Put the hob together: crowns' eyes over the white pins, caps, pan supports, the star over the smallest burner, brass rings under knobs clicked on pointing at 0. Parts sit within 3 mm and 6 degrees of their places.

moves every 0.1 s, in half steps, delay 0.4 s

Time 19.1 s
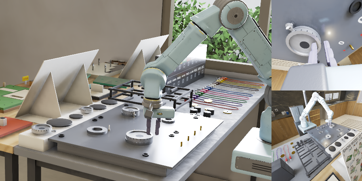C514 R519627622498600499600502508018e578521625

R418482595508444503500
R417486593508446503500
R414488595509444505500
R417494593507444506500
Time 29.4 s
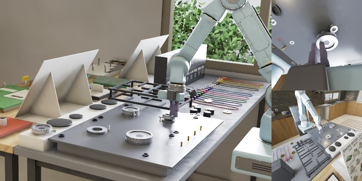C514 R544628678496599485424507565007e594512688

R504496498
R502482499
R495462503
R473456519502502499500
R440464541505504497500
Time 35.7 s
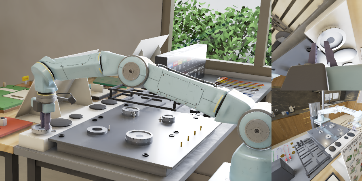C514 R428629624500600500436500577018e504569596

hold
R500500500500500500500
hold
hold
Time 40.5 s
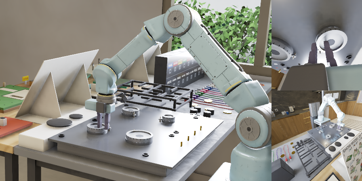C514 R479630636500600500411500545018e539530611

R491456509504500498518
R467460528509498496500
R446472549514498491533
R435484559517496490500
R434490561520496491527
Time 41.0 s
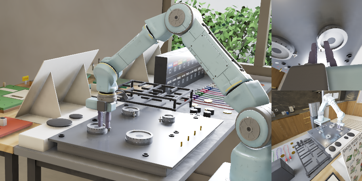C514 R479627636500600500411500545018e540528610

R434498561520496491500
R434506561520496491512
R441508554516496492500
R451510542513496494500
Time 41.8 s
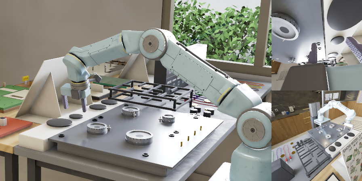C514 R455620657511597523409500541071e519551608

R493518510
hold
hold
hold
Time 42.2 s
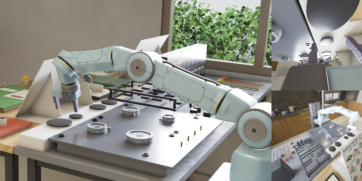C514 R447624664513594530408500540071e511569608

hold
hold
hold
R500518500
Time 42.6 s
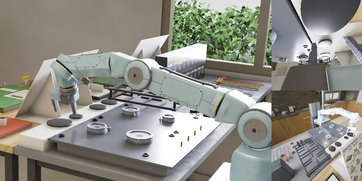C514 R446626665513594532408500539071e510573608

R502534499
R500536496
R497526488
R492514482
R489504476
R483502464
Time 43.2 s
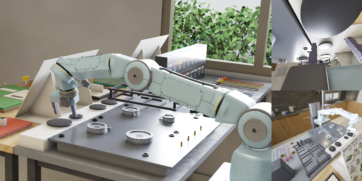C514 R446630665514594531408500540071e510574608

R477502449
R472502438
R471502432
R470502430
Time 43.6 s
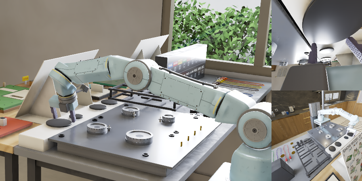C514 R445633663514594532408500540071e509573607

R470502430
R469502433
R471502436
R475502446
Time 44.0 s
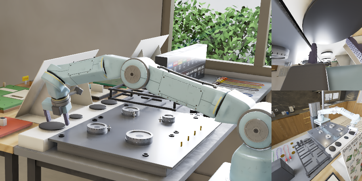C514 R440633651514594532408500540071e506571601

R482502456
R485502463
R488502468
R492502482
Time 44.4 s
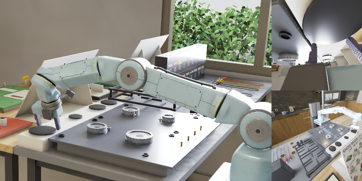C514 R434633638514594532408500540071e503571593

R497502493
hold
hold
R500500500
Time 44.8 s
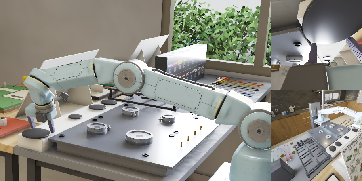C514 R431633630514594532408500540071e501572589

hold
R501496502
R502490504500500500496
R500470500501504506500
R495458494502508514489
R488462484506516528500
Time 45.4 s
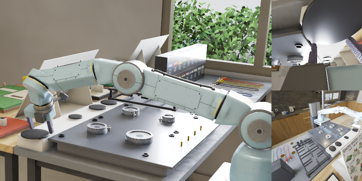C514 R431633629514594531408500540071e500572588

R482480475511522539500
R481488469514526544488e519424460
R480490467519530546500e508438426
R479490468524534546484e495458399
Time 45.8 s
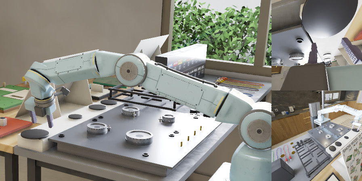C514 R430627628508594532410492544058e502566588

R479490470529534544500e486482390
R483492473532534540500
R483496473535536539494
R481496469544542537500
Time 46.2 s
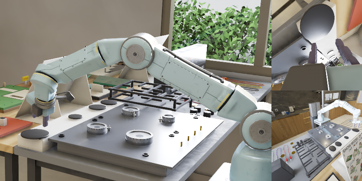C514 R426624621486588544429459558045e506550579

R483498464549544535500
R484498461549542530500
R487504466543536522500
R491518476531524514500
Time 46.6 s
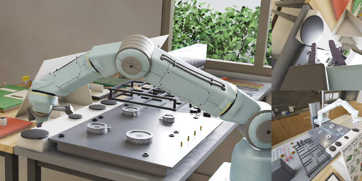C514 R423623616477569569463428559030e502550555

R496524486517514508500
hold
R500506500502502499500
hold
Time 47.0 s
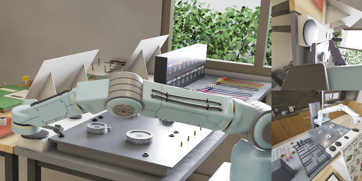C514 R420624608489539592494408538030e497572535

hold
hold
hold
hold
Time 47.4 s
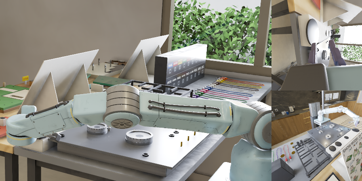C514 R420626607493534594498406534030e496581534

hold
R500514504
R501530506
R500540509
R500536509
R500532513
R499520518
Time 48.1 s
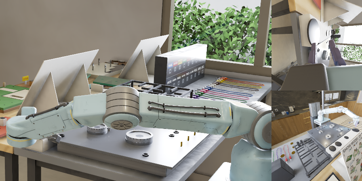C514 R420628608493534594497406534030e495581534

R499510518
R499502516500500500490
R501490511
R500478504500500500482
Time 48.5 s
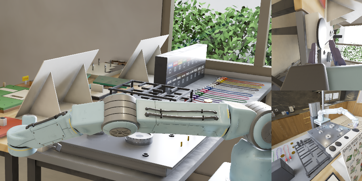C514 R419635610493534594497406534030e494587537

R499470503
R500470504500500500488
R500478504
R499488503
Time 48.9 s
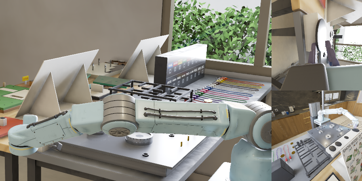C514 R420635613493534594498406534015e494588539

R500496500
hold
hold
hold
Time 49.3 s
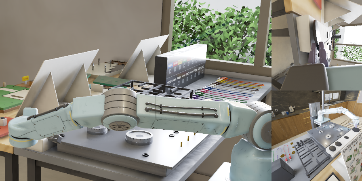C514 R419629614493534594498406534006e494584539

R504478498
R515454500497504499500
R553442500501514502500
R593454501504524500500
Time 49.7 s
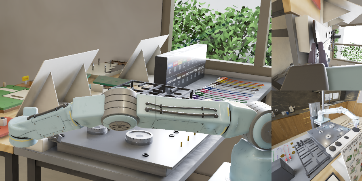C514 R419629614493533594498406533005e494584539

R618460498504530500500
R631466501504532500500
R631472501504532500500
R634476500504534498500
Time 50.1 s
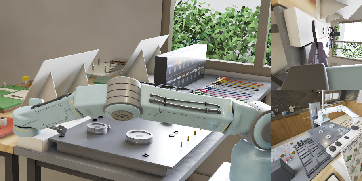C514 R427621614499534594500406534004e496576536

R633482498505534497500
R632490499505534497500
R634494500504536498500
R633498498504534498500e516484482
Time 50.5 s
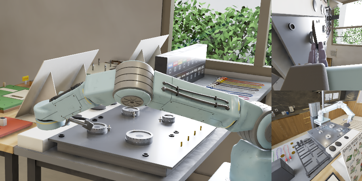C514 R455614614521532592508405531004e502563525

R623504498504528498500
R602510497504522498500
R571514500504516498500
R541518499504510498500
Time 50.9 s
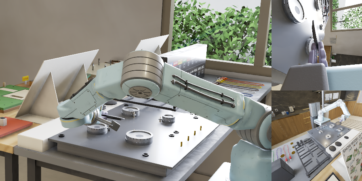C514 R484613614544530585514405527004e507556520

R517512499
hold
hold
hold
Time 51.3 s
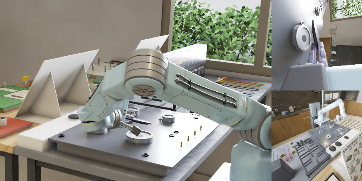C514 R503615614556528578517404523004e509554517

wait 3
R500516500
R501532502
R501532502
R503522501
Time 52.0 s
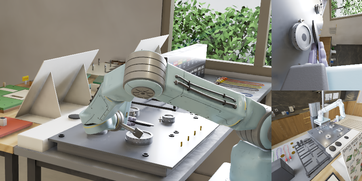C514 R504616614557528578516404522004e509555517

R503514501
R501506502
R501500502
R501500502498500501520
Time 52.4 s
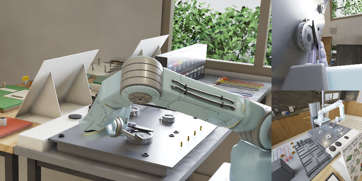C514 R504622614557527578516404522004e507559518

hold
hold
hold
hold
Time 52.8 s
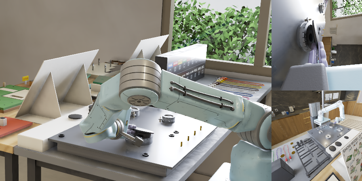C514 R505623615557527578516404522004e506560518

hold
R500500500498500501500
R500500500488500508500
R500502500477500517500
R500504500471500522500
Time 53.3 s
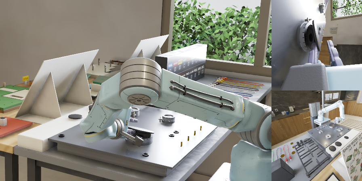C514 R505623615557528577517404523026e506560518

R499508498471500522500
R501510497471500522500
R498510496472500520500
R496510495482500513500
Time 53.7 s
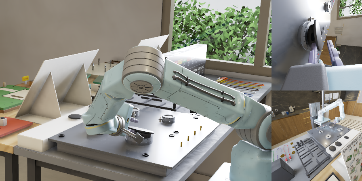C514 R504624614554542573525409534026e508553521

R495514494
R493516490
R493514490
R490508487
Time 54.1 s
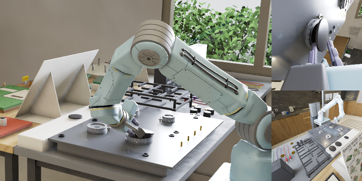C514 R504626614546563562537423551026e513538532

R489500485
hold
hold
hold
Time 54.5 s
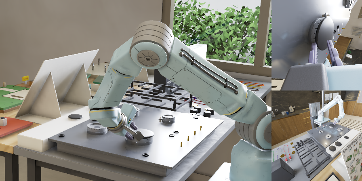C514 R503629612545564562538424552026e512539532

hold
R496478502
R490458511497500503508
R470460536491498513500
R447472562485494520516
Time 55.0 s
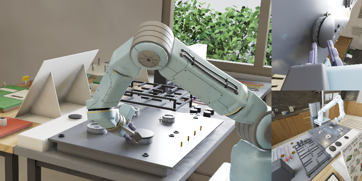C514 R501629610545564562538424552026e513539531

R430478578480492524500
R423480586478492528525
R422488589476490529500
R421492587476488529532
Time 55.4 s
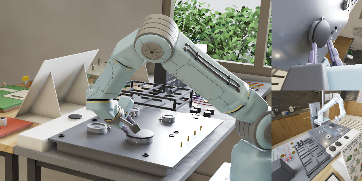C514 R498622613542568560541427555026e515534536

R419496588476488529500
R419500588476488529514
R419508588473488528500
R420512585473486528503
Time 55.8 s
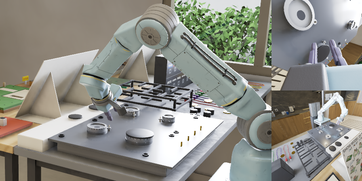C514 R482618631524583550549446568037e517529558

R426514578477486526500
R433514570480488523500
R442514560482490519500
R453516550487492515500
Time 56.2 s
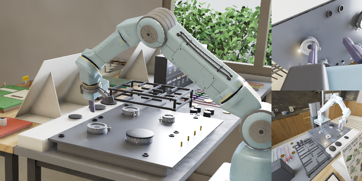C514 R465618650502594534552470580064e518534584

R459516541490494511500
R467520533491496509500
R478526523494498505500
R487524510497498503500
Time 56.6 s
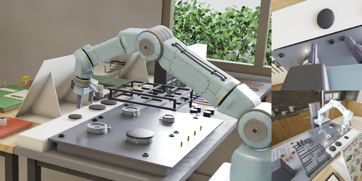C514 R450620666484597519547491588067e518549605

R495514503
hold
hold
hold
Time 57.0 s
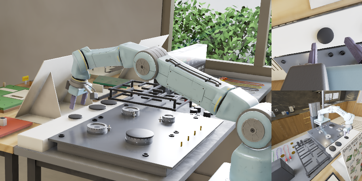C514 R443624674477597512545500590067e517566615

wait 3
R497520499
R496540495
R496544495
R500530500500500500460
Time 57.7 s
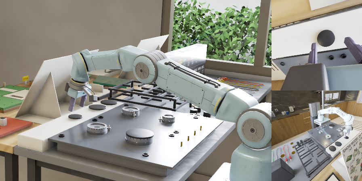C514 R442625674476597511544500590067e516568616

R502516504500500500460
R502506504500500500460
R501500502500500500460
R501500502500500500490
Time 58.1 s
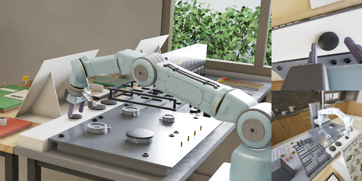C514 R442632673477597511544500590067e516571616

R501500502500500500490
R500500500500500500490
hold
hold
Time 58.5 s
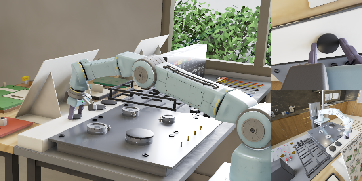C514 R442634674477597511544500590055e516572616

hold
R509478500
R520458500
R543456502
R563470502
